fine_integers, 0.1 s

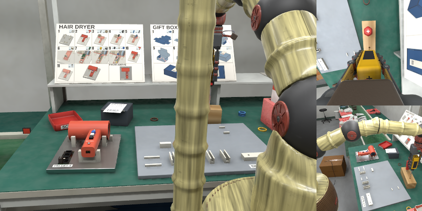R 834 110 219, 0 1 -100, 100 5 0, 41. Base. Camera -377 196 475, 94 11 -32, 12 -99 1
83387,10988,21853,-21640,-22727,-129,4131,0,0,0

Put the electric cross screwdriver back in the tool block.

83453,10975,21233,-21639,-22725,-128,3176,22,-2,-1
